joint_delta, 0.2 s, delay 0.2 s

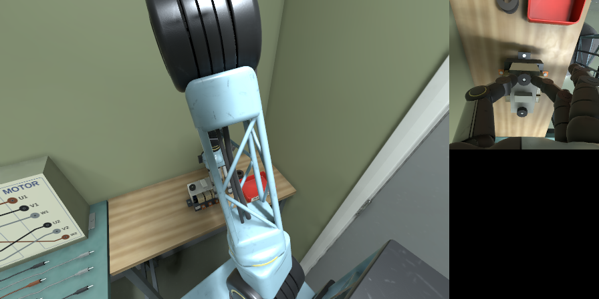R joints -11 17 -34 130 15 37 157, 500 -152 972, -1 0 -100, -98 19 1, 26, tips 0 -25 175, 30 95 176, 0 24 178, -30 94 176. Torso joints 488. Camera 8 154 1647, 61 -44 -66, -59 -81 0

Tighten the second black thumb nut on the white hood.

R555483566502454496211512t500494501i500519489m500506500r500522488
